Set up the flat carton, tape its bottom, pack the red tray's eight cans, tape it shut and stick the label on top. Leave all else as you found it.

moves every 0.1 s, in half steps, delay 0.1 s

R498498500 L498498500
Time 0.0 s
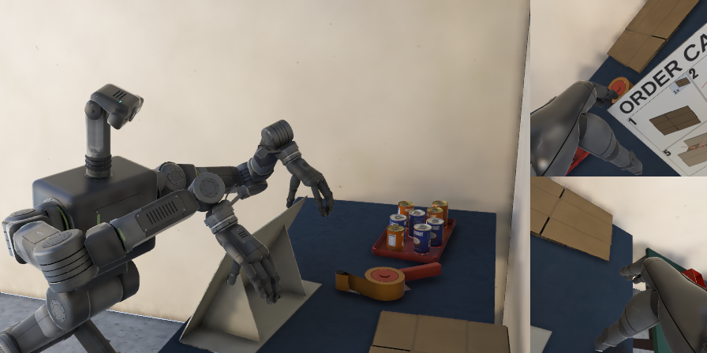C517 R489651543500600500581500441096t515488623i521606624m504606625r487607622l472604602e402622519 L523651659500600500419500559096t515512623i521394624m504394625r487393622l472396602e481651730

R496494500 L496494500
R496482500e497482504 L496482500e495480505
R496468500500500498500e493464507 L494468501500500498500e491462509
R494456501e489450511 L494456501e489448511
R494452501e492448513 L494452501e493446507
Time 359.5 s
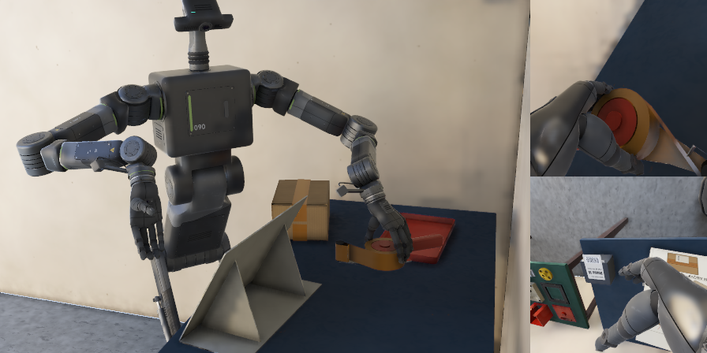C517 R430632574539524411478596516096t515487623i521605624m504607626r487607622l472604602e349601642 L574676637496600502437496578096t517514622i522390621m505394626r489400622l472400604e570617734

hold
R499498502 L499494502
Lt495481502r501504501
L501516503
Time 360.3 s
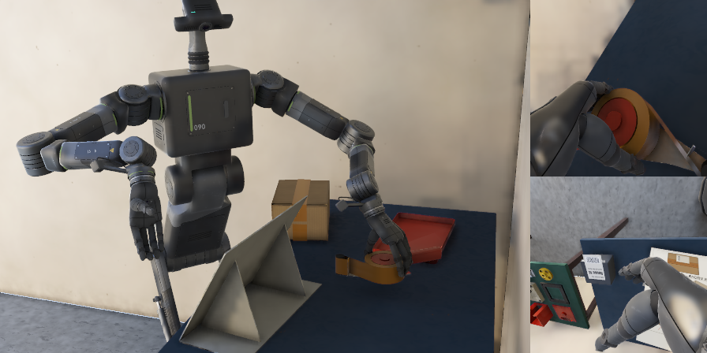C517 R430632573539524411478596516096t515487623i521605624m504607626r487607622l472604602e349601642 L575688637497600502436496577096t517514622i522390621m505394626r489400622l472400604e567621733

L499542502
L499526502
hold
hold
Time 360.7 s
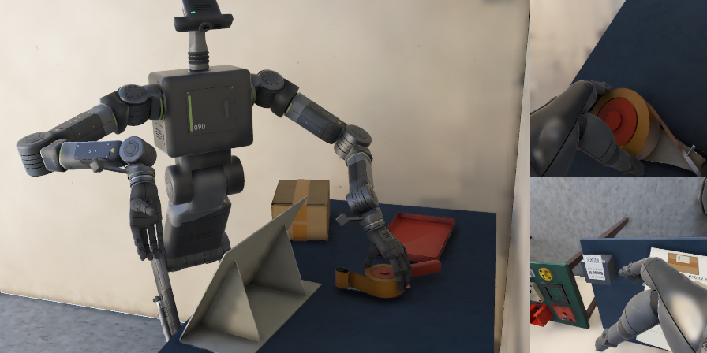C517 R430632573539524411478596516096t515487623i521605624m504607626r487607622l472604602e349601642 L575697637496600502435496576096t517514622i522390621m505394626r489400622l472400604e565625732

hold
Lt500485503i499520506m500515502r500503501
Lt497494501i500508503m500506501r500501500
Lt499500500i500501500m500499500r500499500
L499496502t499501500i500501500m500499499l500499499
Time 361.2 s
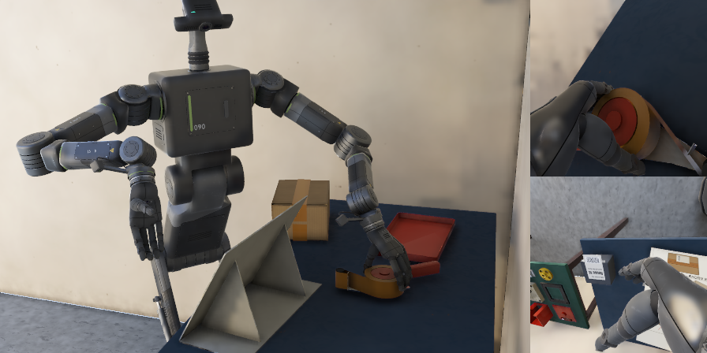C517 R430632573539524411478596516096t515487623i521605624m504607626r487607622l472604602e349601642 L575697637496600502435496576096t518514622i522387621m505394626r489399622l472400604e564625732

Lt500502500i500500499m500498499r500498500l500498498
L499496502i500499499m500498498r500497500l500496498
Lt500503499i500495497m500495497r500493498l500494496
Lt499509495i500490493m499490494r500487494l500490493
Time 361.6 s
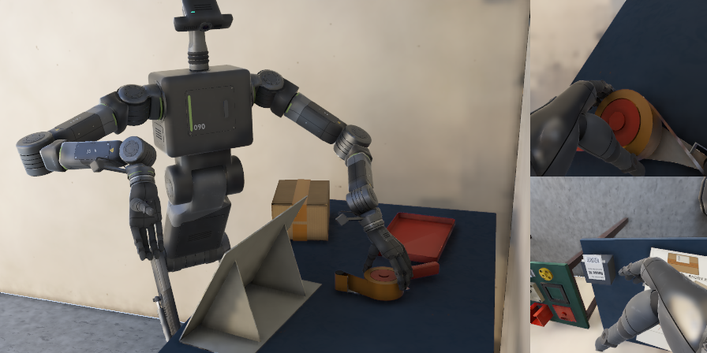C517 R430632573539524411478596516096t515487623i521605624m504607626r487607622l472604602e349601642 L574696637497600501435497576096t518517621i522386619m505391624r489396622l472396602e564625732

Lt497508495m499492495r499488494
Lt496504496i500496497m499496497r499492495l500494496
Lt499501498i499501501
Lt500499500i499503503l499496497
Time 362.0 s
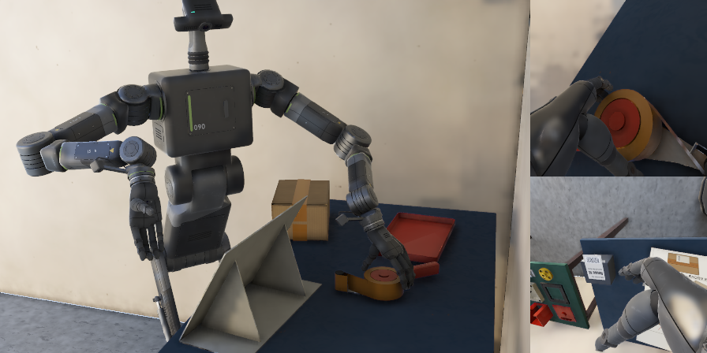C517 R430632573539524411478596516096t515487623i521605624m504607626r487607622l472604602e349601642 L575696637497600502435497576096t514524617i522378613m504383619r488383615l473389598e564625732

Li500504503l499497497
Li500504503
L499492502
L499450502
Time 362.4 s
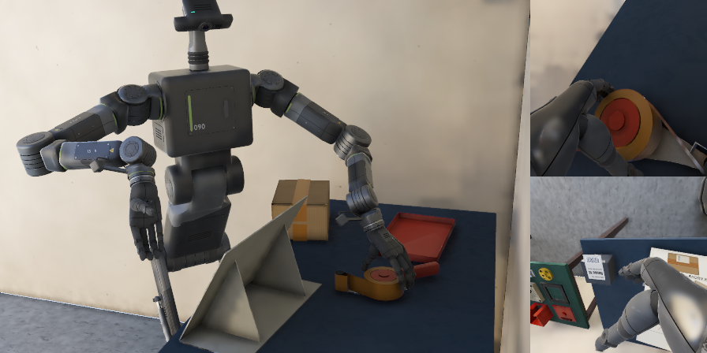C517 R430632573539524411478596516096t515487623i521605624m504607626r487607622l472604602e349601642 L574696637497600502435497576096t515523617i521383617m504383619r488382615l472388597e564625732

L501398503l499497497
L505370512498510499500e540442527
L509372527500522500500
L516384548498540499500
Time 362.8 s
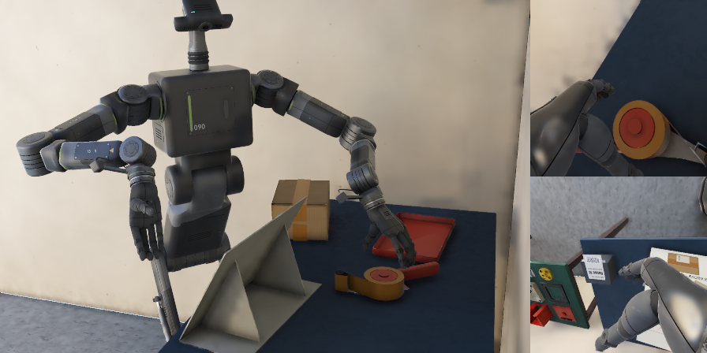C517 R430632573539524411478596516096t515487623i521605624m504607626r487607622l472604602e349601642 L575678638497600501438497579096t515523617i521383618m504383619r488382615l472388597e569619735

L521392565497556501500
L526400578497566501500
L527398579496570500500
L526400578496570500500
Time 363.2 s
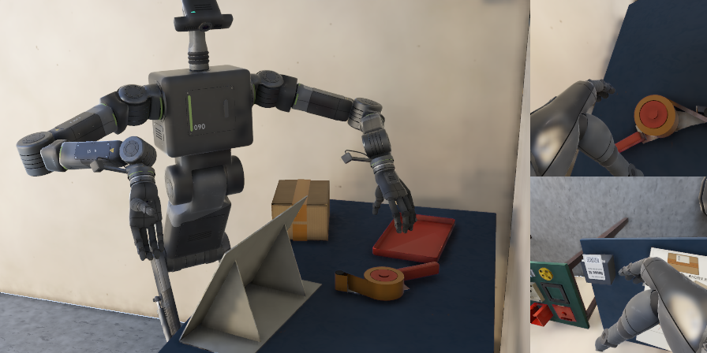C517 R430632573539524411478596516096t515487623i521605624m504607626r487607622l472604602e349601642 L579657651498600501472499596096t515523617i521383618m504383619r488382615l472388597e577606750

L526398578496572500500
L526400578496570500500
L526400578496570500500
L526400578496570500500
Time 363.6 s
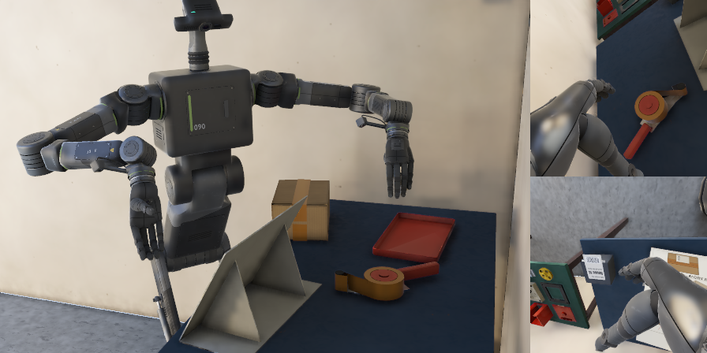C517 R430632573539524411478596516096t515487623i521605624m504607626r487607622l472604602e349601642 L584638666499600498519502598096t515523617i521383618m504383619r488382615l472388597e579595765

L525402575497568501500
L517434551497546501500
L509468522500522500500
hold
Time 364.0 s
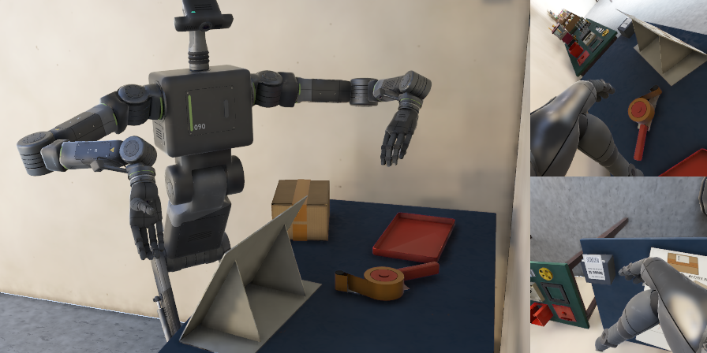C517 R430632574539524411478596516096t515487623i521605624m504607626r487607622l472604602e349601642 L588622678498600496554504584096t515523617i521383618m504383619r488382615l472388597e579591769

hold
hold
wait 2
L497502501
hold
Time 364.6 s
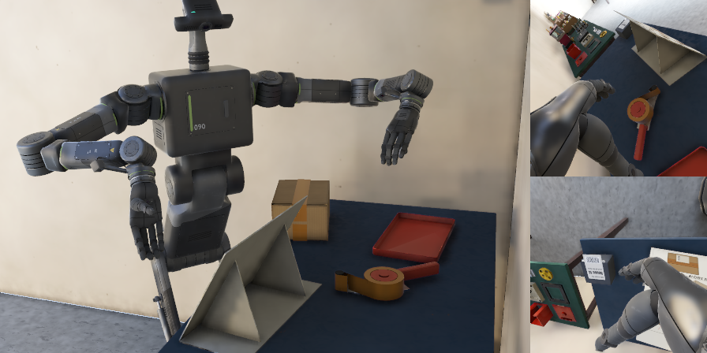C517 R430632573539524411478596516096t515487623i521605624m504607626r487607622l472604602e349601642 L588622678498600497555503583096t515523617i521383618m504383619r488382615l472388597e579591768

L497502501
hold
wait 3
Rr500495501
Ri501500500m501500500r500471499l501485506
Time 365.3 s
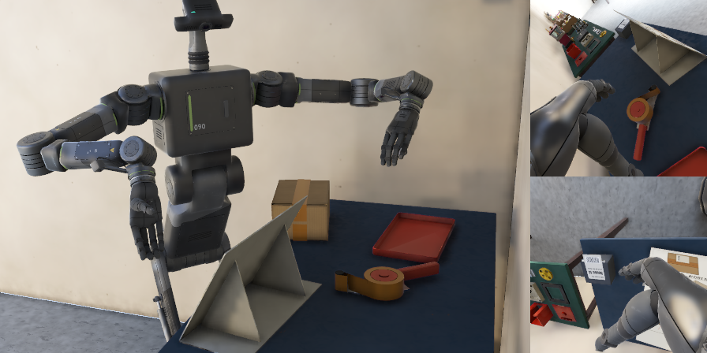C517 R430632573539524411478596516096t515487623i521605624m504607626r487607622l472604602e349601642 L588623678498600497555503583096t515523617i521383618m504383619r488382615l472388597e579591768

Ri502500500m502500500r502440477l505454502
Rr503443451l507438477
Rr499470451l505455453
Ri501501500r501494470
